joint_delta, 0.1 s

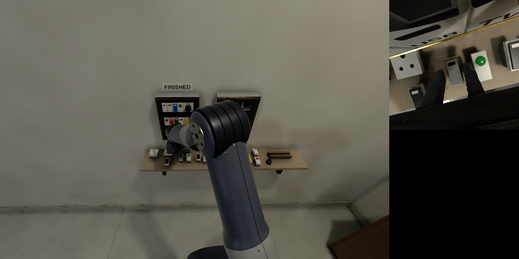R joints -27 42 82 -11 43 35, 554 217 840, 27 -1 -96, -1 -100 1, 31. Torso joints 423. Base. Camera 26 153 1459, 77 -1 -64, -2 -100 0

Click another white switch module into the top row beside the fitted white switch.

R500500501501499495486
